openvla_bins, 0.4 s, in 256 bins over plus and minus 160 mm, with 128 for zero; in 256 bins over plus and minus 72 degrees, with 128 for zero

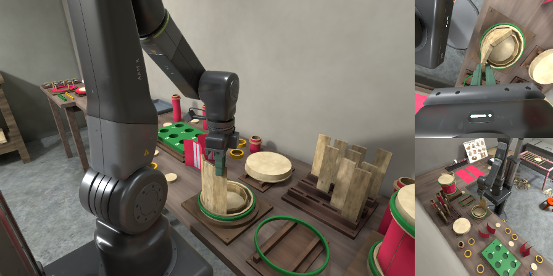R 35 86 650, 2 90 44, 33 -42 85, 7. Base. Camera 1401, -2 -90 -44

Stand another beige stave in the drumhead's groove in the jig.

128 127 128 128 128 128 40 128 128 128
